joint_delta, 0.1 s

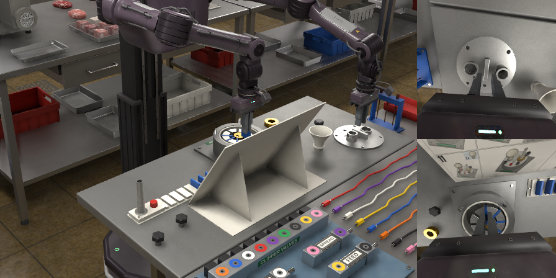R joints 92 4 -112 90 -68 2 -3, 421 41 112, 0 0 -100, -1 -100 0, 5. L joints 80 38 -108 36 -69 14 -87, 589 451 70, 0 0 -100, 3 -100 0, 21. Torso joints 847. Base. Camera 1596 -1192 1013, -65 59 -49, 67 75 1

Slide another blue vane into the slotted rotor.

R496497495492504499491495 L500500500499500500500500 B500500500
